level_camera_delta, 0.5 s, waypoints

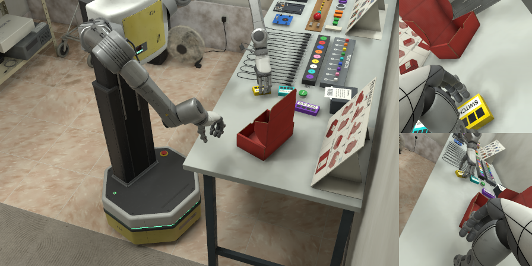R -19 1263 1388, 0 100 0, 66 0 75, 32, tips 15 27 134, 24 74 136, 6 75 135, -11 75 131. L 225 1387 1860, 0 100 0, -16 0 99, 57, tips 13 -16 134, 25 -89 135, 6 -90 135, -12 -91 132. Base. Camera 2240, -3 67 74, 100 4 0

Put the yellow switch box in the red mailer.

R500500500500500500501t500500500i500500500 L500510501500500500506t499504500i500498500m500499500r500500500 B500500500
